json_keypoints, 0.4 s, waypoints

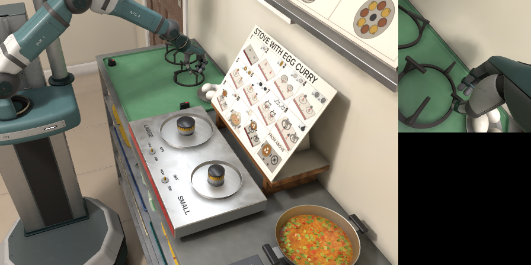R -65 684 67, 0 0 -100, -16 99 0, 21, tips 15 29 124, 21 64 125, 4 65 125. Base. Camera 1249 177 887, -72 29 -63, 37 93 0
{"arm": {"points": [-64.9, 684.5, 186.9, -61.6, 664.0, 67.0, -68.1, 704.3, 66.8], "thumb": [15.2, 28.8, 124.5], "index": [21.3, 64.4, 125.4], "middle": [4.4, 64.9, 124.8]}, "base": [0.0, 0.0, 0.000]}

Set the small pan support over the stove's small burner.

{"arm": {"points": [-65.2, 684.9, 180.1, -61.9, 665.5, 60.2, -68.0, 703.7, 60.1], "thumb": [15.3, 31.3, 124.5], "index": [21.3, 62.0, 125.5], "middle": [4.4, 63.0, 124.8]}}
